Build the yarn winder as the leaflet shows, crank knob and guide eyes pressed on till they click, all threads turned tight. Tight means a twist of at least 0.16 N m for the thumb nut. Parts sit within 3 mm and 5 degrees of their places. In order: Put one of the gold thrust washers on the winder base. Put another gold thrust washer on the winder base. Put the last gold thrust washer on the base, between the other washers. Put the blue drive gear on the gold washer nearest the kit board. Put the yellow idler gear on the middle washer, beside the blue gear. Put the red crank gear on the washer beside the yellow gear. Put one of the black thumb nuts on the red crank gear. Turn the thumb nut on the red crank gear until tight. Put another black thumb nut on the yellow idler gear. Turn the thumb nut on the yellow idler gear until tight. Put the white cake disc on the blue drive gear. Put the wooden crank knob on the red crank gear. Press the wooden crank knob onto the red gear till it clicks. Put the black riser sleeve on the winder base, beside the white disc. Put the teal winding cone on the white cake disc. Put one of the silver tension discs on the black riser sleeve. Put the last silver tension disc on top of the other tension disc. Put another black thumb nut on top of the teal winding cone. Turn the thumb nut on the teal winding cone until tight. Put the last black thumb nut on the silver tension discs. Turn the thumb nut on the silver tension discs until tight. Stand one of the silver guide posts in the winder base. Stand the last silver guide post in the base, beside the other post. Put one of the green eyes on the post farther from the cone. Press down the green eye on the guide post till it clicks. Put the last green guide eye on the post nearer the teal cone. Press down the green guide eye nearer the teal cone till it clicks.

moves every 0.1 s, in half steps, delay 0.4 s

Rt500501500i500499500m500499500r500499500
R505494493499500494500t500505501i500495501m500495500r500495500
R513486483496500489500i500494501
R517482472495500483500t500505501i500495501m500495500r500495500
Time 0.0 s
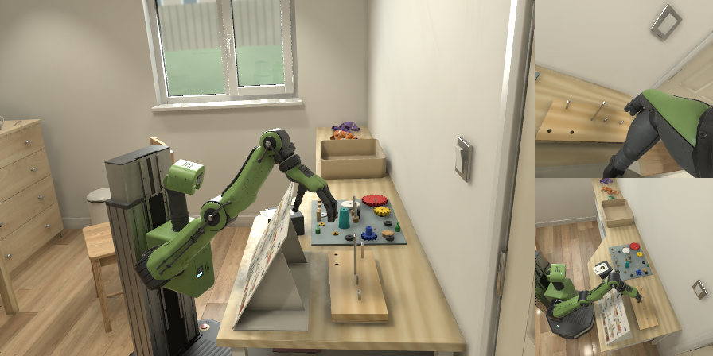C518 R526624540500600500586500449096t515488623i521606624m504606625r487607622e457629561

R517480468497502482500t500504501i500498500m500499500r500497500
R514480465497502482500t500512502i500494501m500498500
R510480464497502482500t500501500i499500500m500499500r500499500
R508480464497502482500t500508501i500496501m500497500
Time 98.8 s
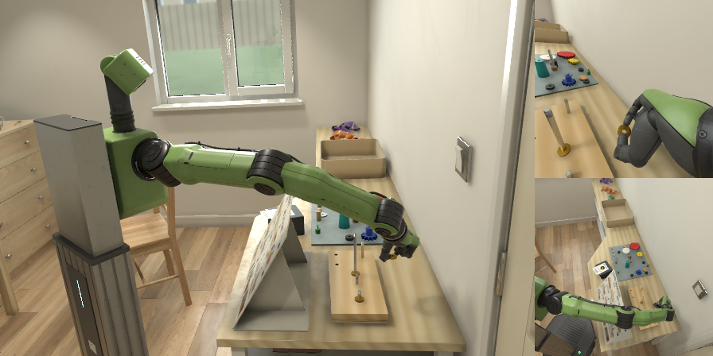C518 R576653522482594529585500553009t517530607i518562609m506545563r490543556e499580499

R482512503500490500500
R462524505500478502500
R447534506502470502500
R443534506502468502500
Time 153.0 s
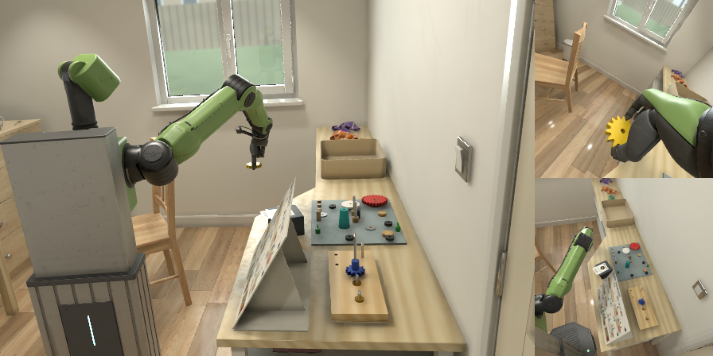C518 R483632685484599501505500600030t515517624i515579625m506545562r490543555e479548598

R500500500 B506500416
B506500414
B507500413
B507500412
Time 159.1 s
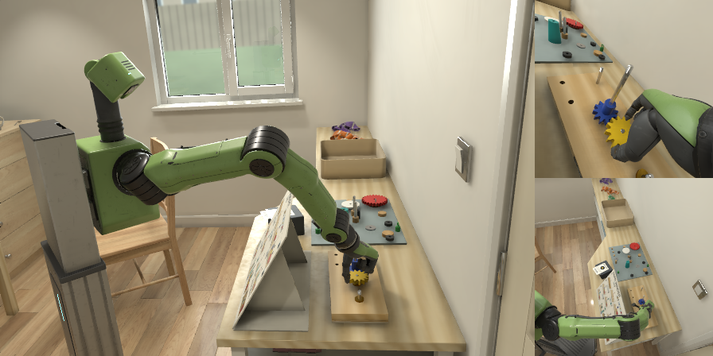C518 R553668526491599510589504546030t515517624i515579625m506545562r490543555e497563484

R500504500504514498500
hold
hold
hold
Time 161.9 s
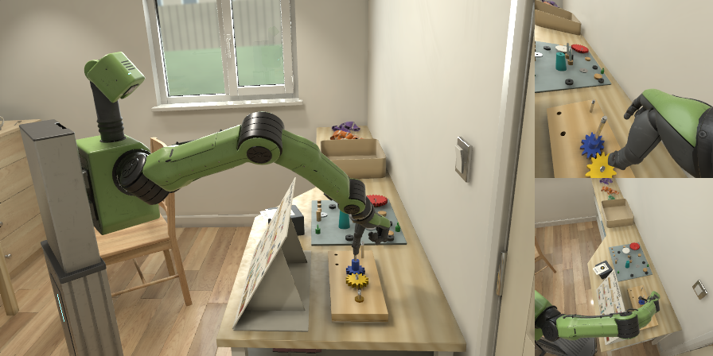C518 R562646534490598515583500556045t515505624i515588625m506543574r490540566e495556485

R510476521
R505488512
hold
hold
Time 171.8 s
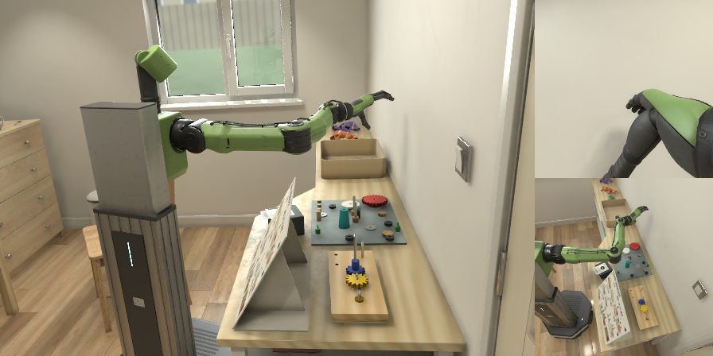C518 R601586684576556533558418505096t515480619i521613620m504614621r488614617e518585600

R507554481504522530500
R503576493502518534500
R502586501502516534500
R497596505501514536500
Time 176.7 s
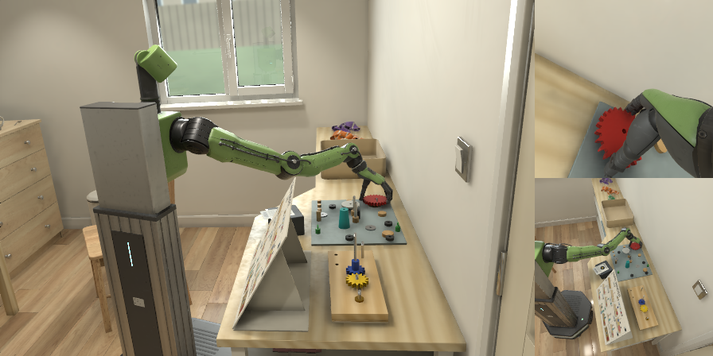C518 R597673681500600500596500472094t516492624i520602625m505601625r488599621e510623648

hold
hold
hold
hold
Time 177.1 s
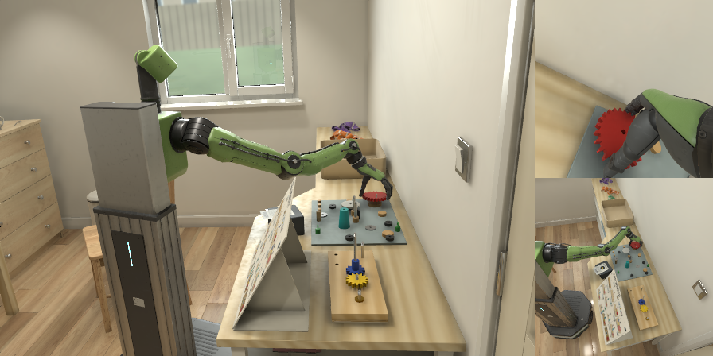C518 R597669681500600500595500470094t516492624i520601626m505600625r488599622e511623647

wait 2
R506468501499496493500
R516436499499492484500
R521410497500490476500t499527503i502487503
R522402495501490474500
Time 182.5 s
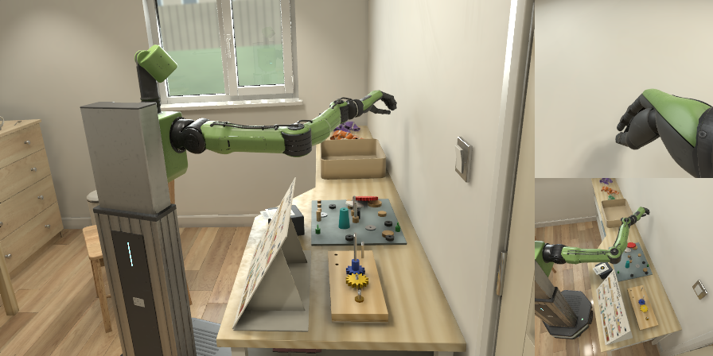C518 R609583681580554525547416528008t515535625i521559626m504557626r488559622e518587600

R495512497490516511500t500475495i500524495m500526496r500525497
R496526505490512513500i500515495r500519496
R496538509489510515500i500507496r500512496
R495546511490508517500i500504497
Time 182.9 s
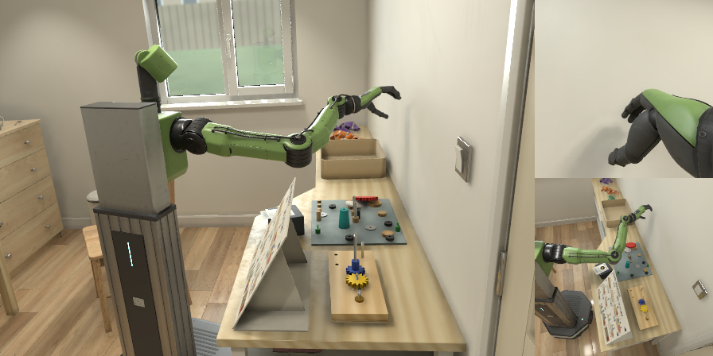C518 R609580677583554513551417523073t515503625i521592626m504590626r488588623e518597605

R494550513489508519500t500499499i500504497
R493550515489506519500i500504497r500501499
R495552515487504518500
R495552515487502518500
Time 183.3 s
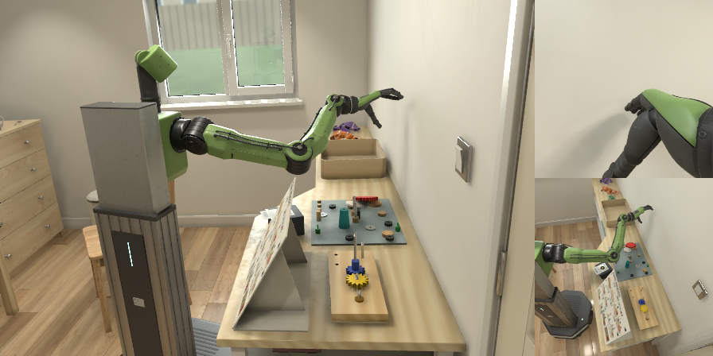C518 R608586678578563502560424524096t515483620i521608623m504612622r487611619e518606614

R493552515489502519500
R492554516489502519500
R492554516489502519500
R493552515489500519500
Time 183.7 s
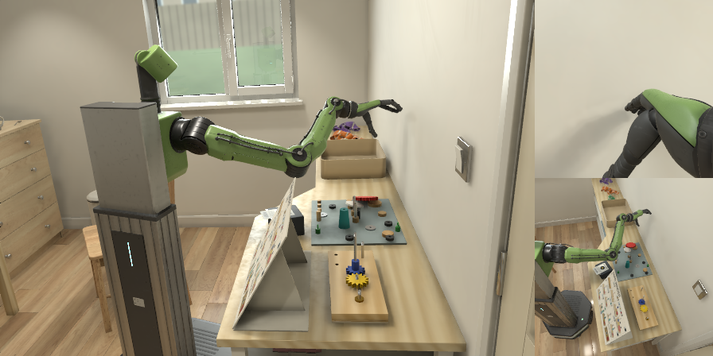C518 R607597681569572494571435528096t515482620i521608623m504612622r487613618e518612622

R493550515489500519500
R491552514489500519500
R491552514491500520500
R490552513491500520500
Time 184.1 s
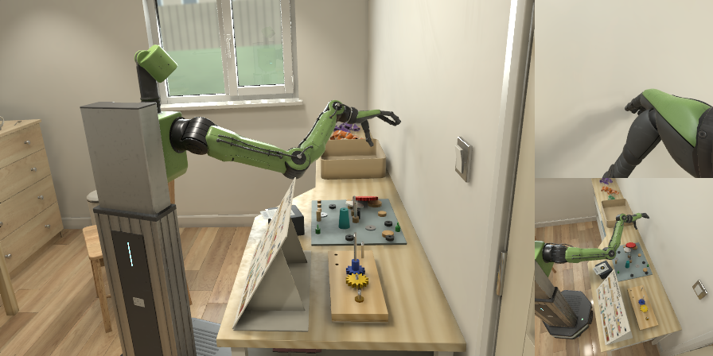C518 R605610684557581486580450532096t515482620i521608623m504612622r487613618e516616631

R489550515489498519500
R488550512489498519500
R489550510488498521500
R488552512490498522500
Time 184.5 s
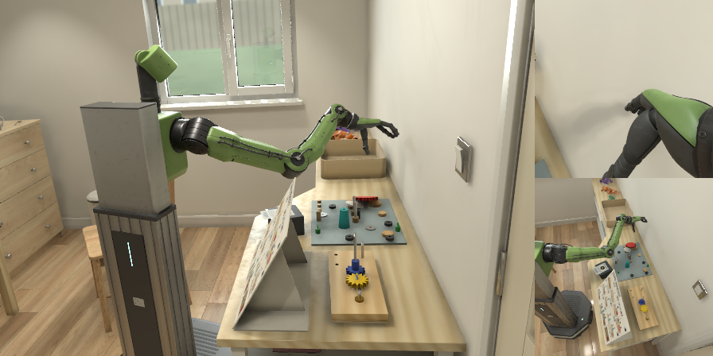C518 R603619686547586481586462535096t515482620i521608623m504612622r487613618e515618636

R486552511491498520500
R484554510491498520500
R486554507489498519500
R484554506489498519500
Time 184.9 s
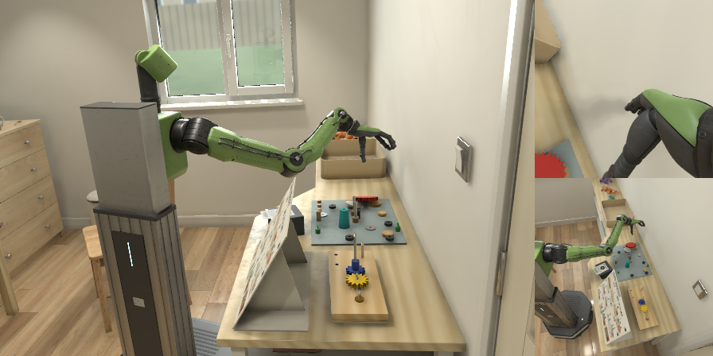C518 R600632688532591473590480539096t515482620i521608623m504612622r487613618e513619644

R482556505489498519500
R480558506492498518500
R480556504492498516500
R484550501493498515500
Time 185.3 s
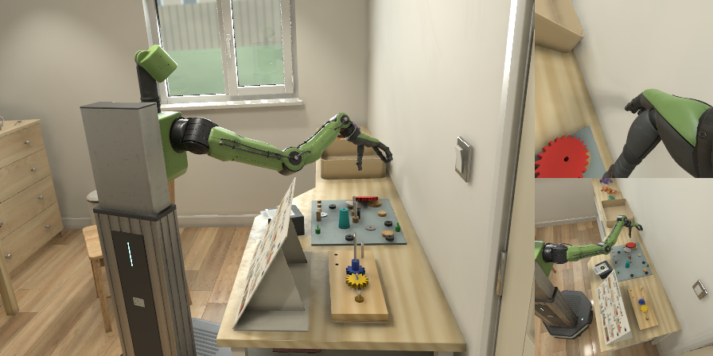C518 R597641690522592468591493541096t515482620i521608623m504612622r487613618e512619648

R486546498492498512500
R488542497494500508500
R488538497497500507500
R490530498497502505500
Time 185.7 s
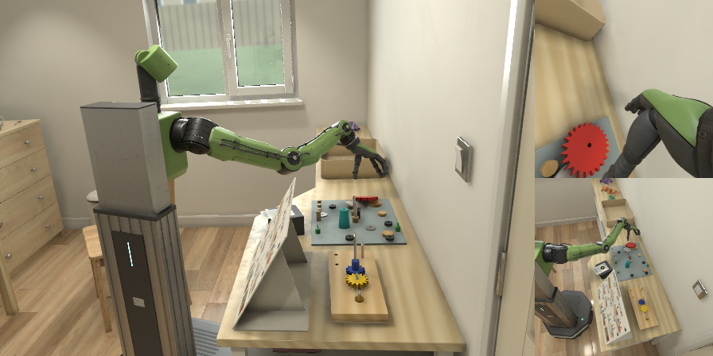C518 R592654690509592461590509542096t515482620i521608623m504612622r487613618e510620653

R492524498
R495522497499500502500
R495518496499500502500
hold
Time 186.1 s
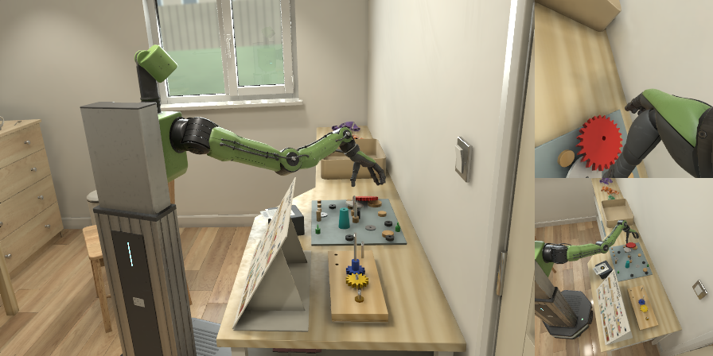C518 R590661690505591458590515542096t515482620i521608623m504612622r487613618e509621653

R498502499500500500500
hold
hold
R499512497t500498499i501506496m500502499r500502499
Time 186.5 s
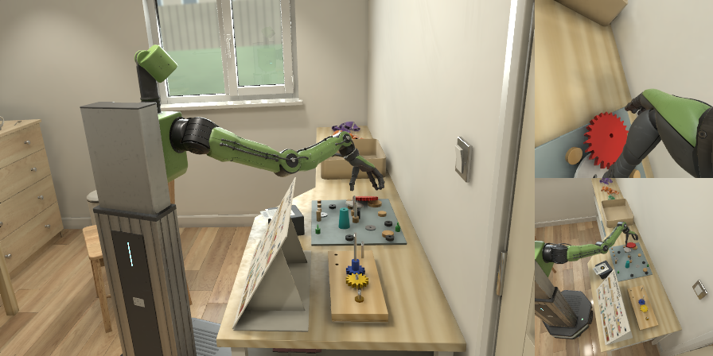C518 R589666689503590458590516541096t515482620i521608623m504612622r487613618e508622653

R501526494500502500500
R500534491500504500500i500506496
R499530493i500505497
R499524493
R498518495500502500500
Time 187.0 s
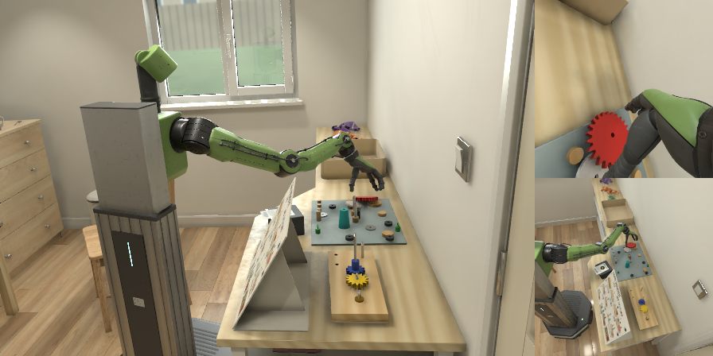C518 R588667689503590457590516541096t515481619i521609623m504613621r487614618e508623653

hold
R500502500
hold
Rt500505503i500491503m500495503r500495503
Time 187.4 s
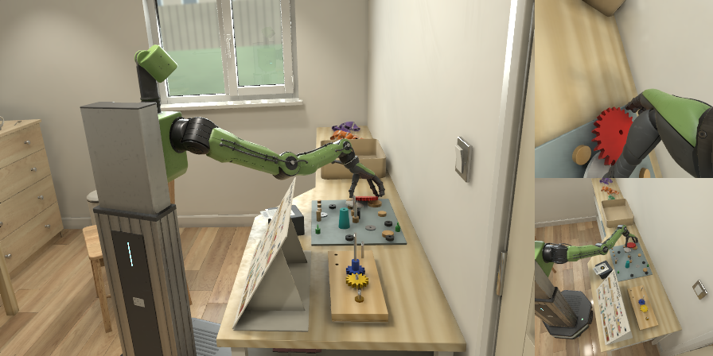C518 R588673687502590457591516539096t515480619i521611622m504614621r487615617e508625652

hold
Rt500505503m500495503r500495503
Rt500504502i500503499m500495502r500495502
Rt500504502m500495502r500495502
Rt500501500m500495501r500495501
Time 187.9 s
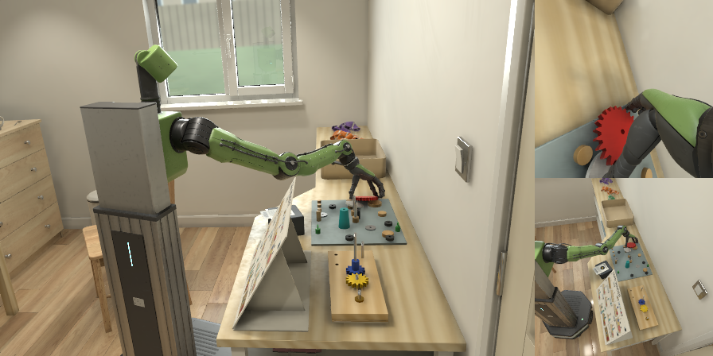C518 R588674687502591458591516539096t515481619i521608623m504613622r487614618e508625652

Rm500494500r500494500
hold
Rm500495500r500495500
Rm500495500r500495500
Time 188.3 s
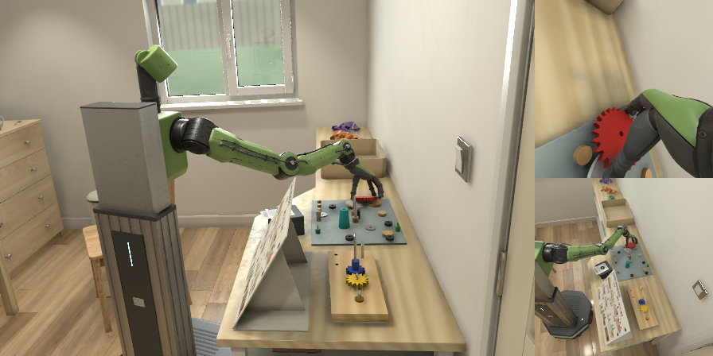C518 R588674687502591458591516539096t515486622i521601626m504606625r487607621e508625652

Rm500495500r500494500
Rt500510504i500499500m500499500r500498500
Rt500521506i500494502m500497501
Rt501529506i500489503m500494501
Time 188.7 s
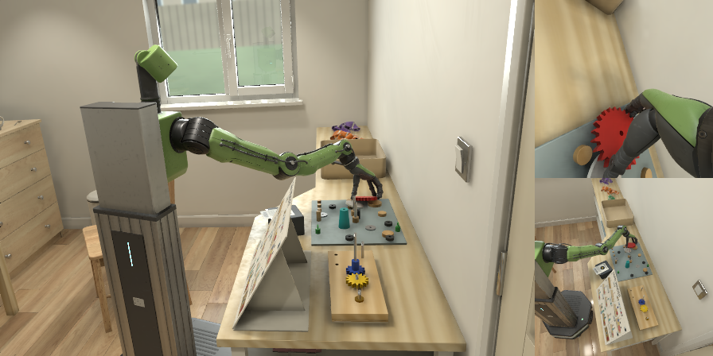C518 R588674687502591458591516539096t514485622i521602625m504599625r488599621e508625652

R500498500t502529504i500489502m500490500
R499496502t502526504i500487503m500487500
R501492503t501524503
R501490503t500524503i500486503m500486500r500499500
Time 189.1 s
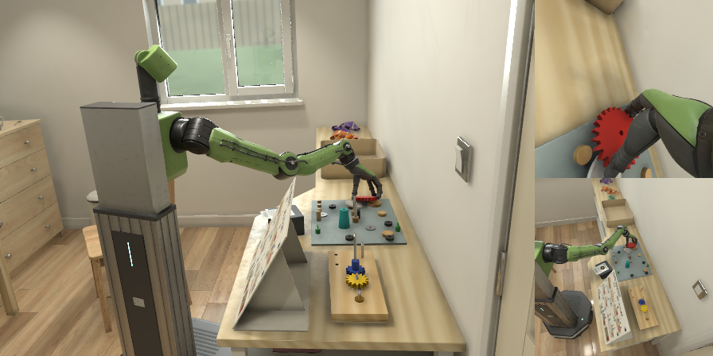C518 R588673687502591458591516539094t514491624i520599626m504599625r488596622e508625652

R501484503
R499480502
R499476502
R499472502
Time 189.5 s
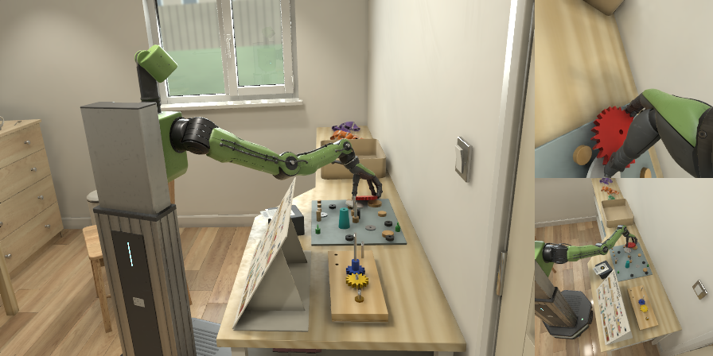C518 R588673687502591458591516539091t516493625i521599626m504599625r488596622e508625653

R499476502
R500486500
hold
Rt498524503i501489502m499489500
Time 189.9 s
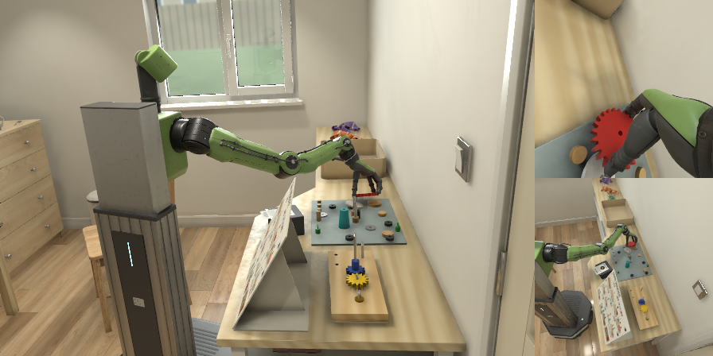C518 R588668688502591458591516539089t516493625i520597627m505597626r488595622e508624653

hold
B500500505
B500500518
R498498504 B500500537
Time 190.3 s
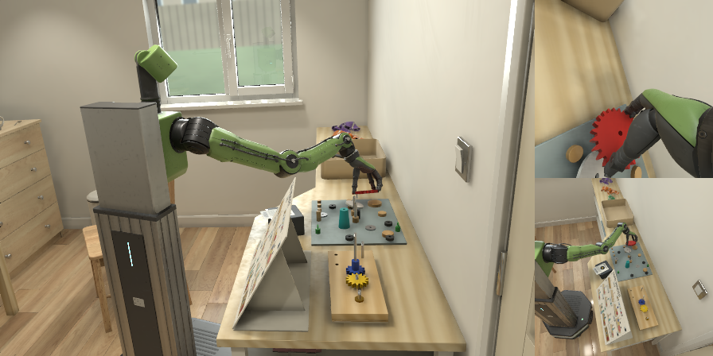C518 R589666688502591458591516539089t516493625i520597627m505597626r488595622e508623653

B500500554
R495498506 B500500564
B500500565
B500500558
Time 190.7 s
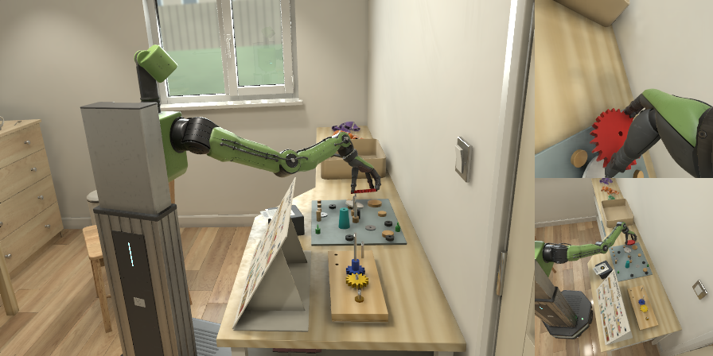C518 R587666693503591458590516541089t514493624i520596627m505597626r488595622e508623655

B500500546
B500500528
R503500497t501524503i501490502
R504500495
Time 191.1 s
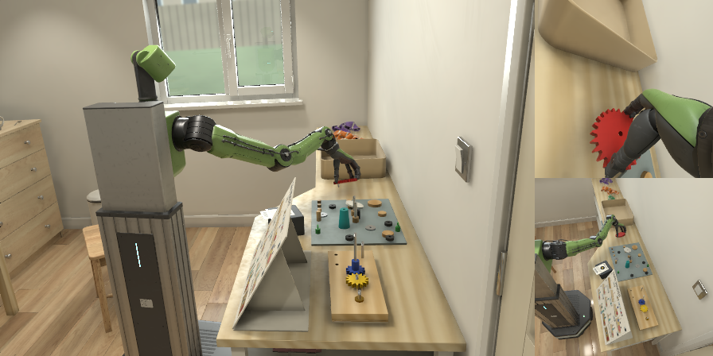C518 R571666727511591459581516557089t514493624i520596627m505597626r488595622e502623674

hold
hold
hold
R499498502
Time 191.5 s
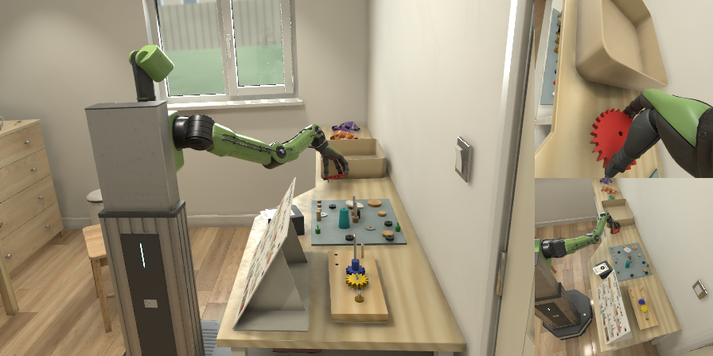C518 R564666739514590460577516562089t514492624i521596627m505597626r488595622e497623684

hold
hold
R505490478496504499500
R512482455490508499500
R520476433484510500500
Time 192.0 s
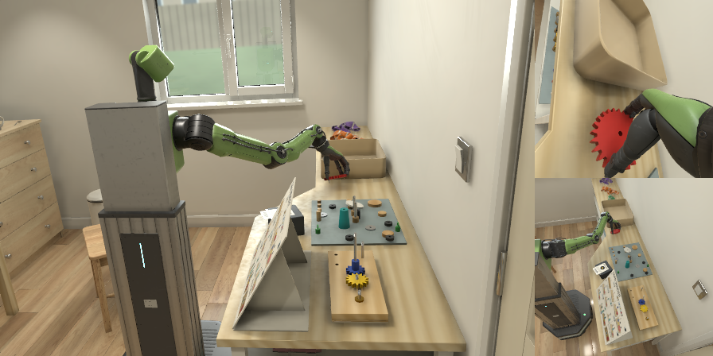C518 R565666739513591460577516562089t515492624i521596627m505597626r488595622e497623683

R522472424481512497500
R522470419481512497500
R522472413480514496500t499523503
R523474412480514496500
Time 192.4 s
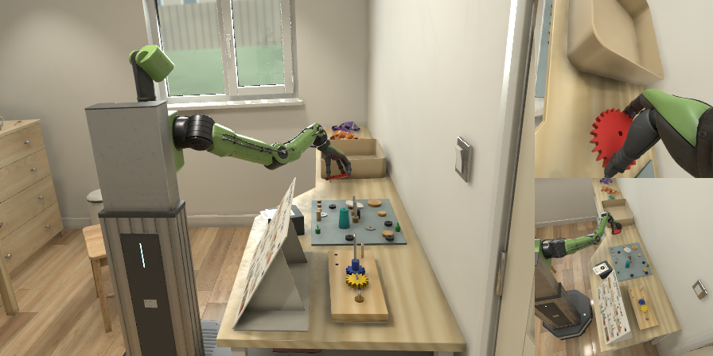C518 R566664733512589455579518558089t515492624i521596627m505597626r488595622e498623681

R523478412478512495500
R524482413478512495500
R526488411478512495500
R529490411478512495500
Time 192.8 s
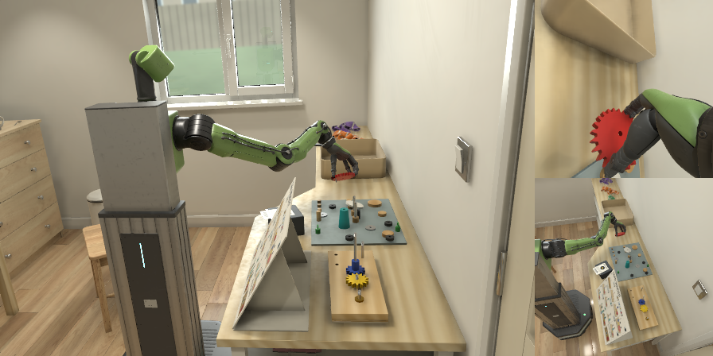C518 R571658716510581443584524548089t515492624i521596627m505597626r488595622e503623674

R530494413478510495500
R532496414480508493500
R533498415480508493500
R534498414478508495500
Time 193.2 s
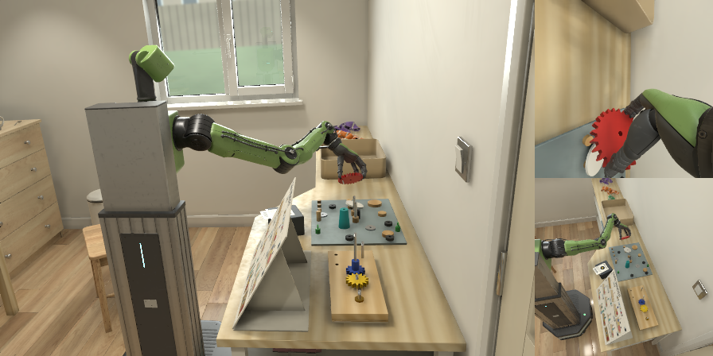C518 R577655698507572431589527537089t515492624i521596627m505597626r488595622e508622665

R534500414478506495500
R534500414480506496500
R534502414479506497500t500522503m498489500
R530502413479506497500
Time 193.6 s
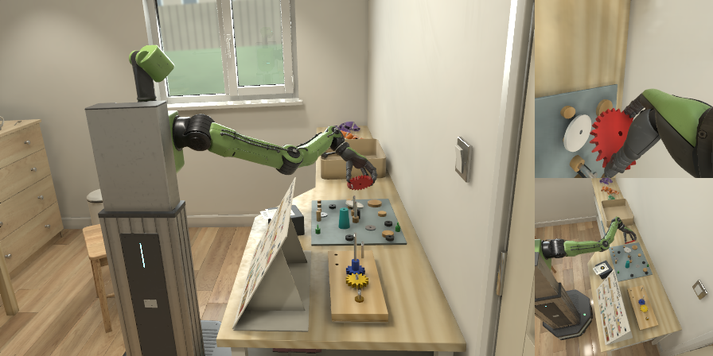C518 R584654677505559419593528526089t515492624i521596627m505597626r488595622e512620655

R527504413477504499500
R524502410477506499500
R520504412479506500500
R516504414479506500500
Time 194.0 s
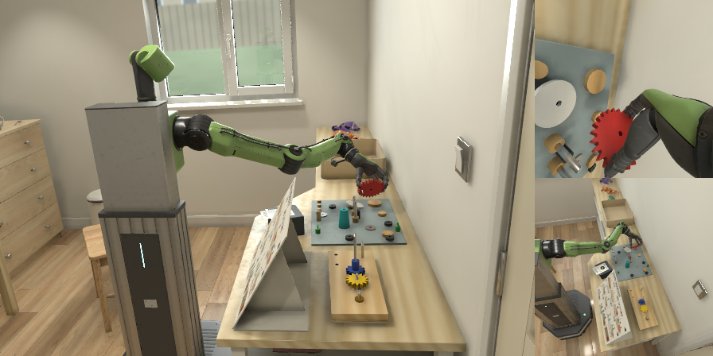C518 R590654661503548412594529519089t515492624i521596627m504597626r488595622e513618650

R512506418479504503500
R507506430482504503500
R504506443486504501500
R502504457489502501500
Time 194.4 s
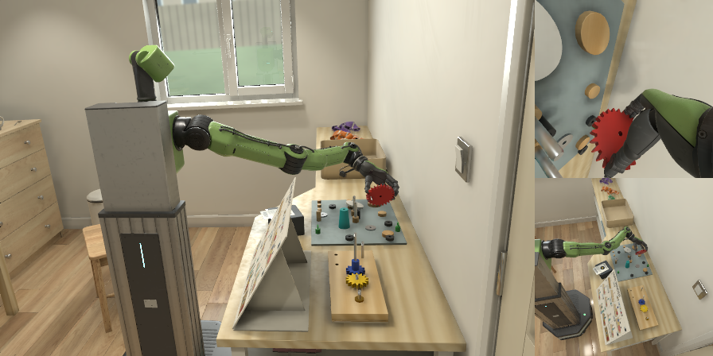C518 R596654641499531405595531509089t515492624i521596627m504597626r488595622e515616644

R502504470492500501500
R500502484
hold
R497498500500500500500t499522503
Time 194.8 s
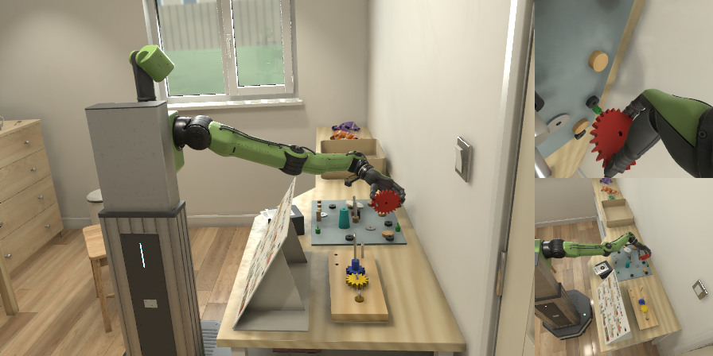C518 R597655629496522402594533504089t515492624i521596627m504597626r488595622e515616641

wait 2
B500500507
B500500520
B500500536
R499498504 B500500550
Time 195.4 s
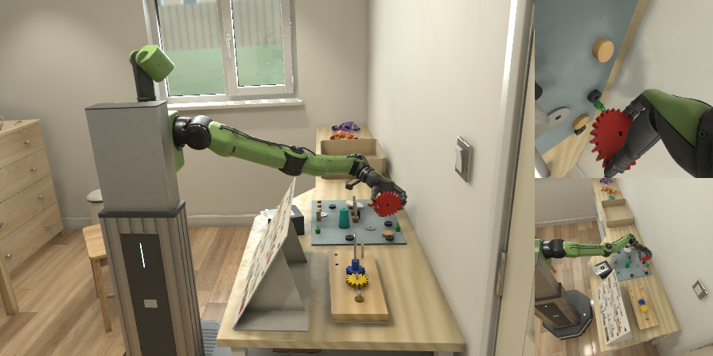C518 R597655626496519402594533502089t515492624i521596627m504597626r488595622e515616640

R497498506 B500500561
B500500570
R497498503 B500500576
B500500579
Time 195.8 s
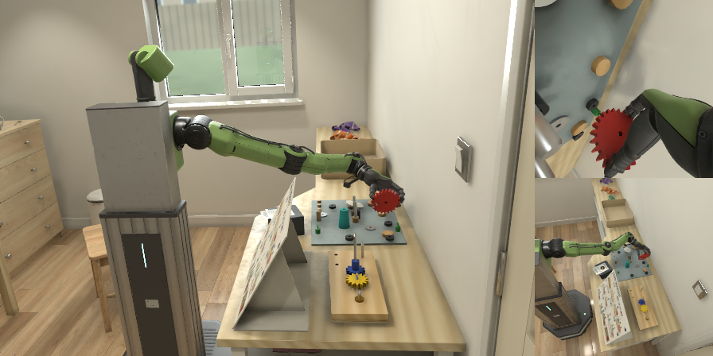C518 R597656636501519402594533507089t515492624i521596627m504597626r488595622e514616646

B500500578
B500500574
B500500568
B500500558
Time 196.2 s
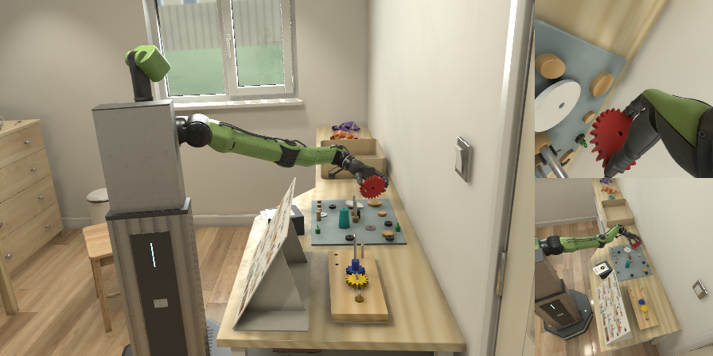C518 R591655675519519404591533525089t515492624i521596627m504597626r488595622e508616669

B500500547
R501500497t498522503i502490502m499489501 B500500533
R503500497 B500500518
hold
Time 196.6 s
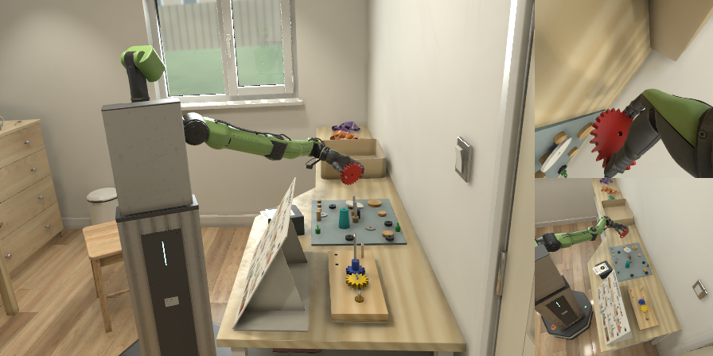C518 R574655721541519411583533545089t515492624i521596627m504597626r488595622e494616697

R503498497
hold
hold
hold
